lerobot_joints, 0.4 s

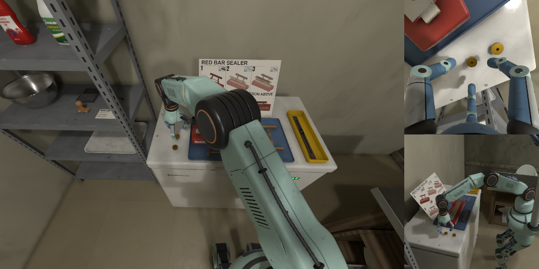R joints -31 51 58 -5 64 -84, 546 337 65, 0 0 -100, -45 90 0, 67, tips 0 -41 147, 36 21 147, -36 21 147. Torso joints 272. Base. Head 0 52. Camera 48 210 665, 62 0 -79, 0 -100 0
{"j1.pos": -31.0, "j2.pos": 50.8, "j3.pos": 58.3, "j4.pos": -4.5, "j5.pos": 63.8, "j6.pos": -83.7, "grip.pos": 47, "thumb_x.pos": 0.0, "thumb_y.pos": -41.3, "thumb_z.pos": 146.7, "index_x.pos": 35.7, "index_y.pos": 20.9, "index_z.pos": 146.9, "middle_x.pos": -35.9, "middle_y.pos": 21.1, "middle_z.pos": 147.1, "t1.pos": 272.0, "forward.pos": 0.0, "left.pos": 0.0, "turn_left.pos": 0.0, "pan.pos": 0.0, "tilt.pos": 51.9}

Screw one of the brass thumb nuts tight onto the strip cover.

{"j1.pos": -31.0, "j2.pos": 51.1, "j3.pos": 59.2, "j4.pos": -4.7, "j5.pos": 62.1, "j6.pos": -85.8, "grip.pos": 47, "thumb_x.pos": 0.0, "thumb_y.pos": -41.3, "thumb_z.pos": 146.9, "index_x.pos": 36.0, "index_y.pos": 21.7, "index_z.pos": 146.8, "middle_x.pos": -35.9, "middle_y.pos": 21.0, "middle_z.pos": 147.1, "t1.pos": 272.0, "forward.pos": 0.2, "left.pos": 0.0, "turn_left.pos": 0.0, "pan.pos": 0.0, "tilt.pos": 51.9}
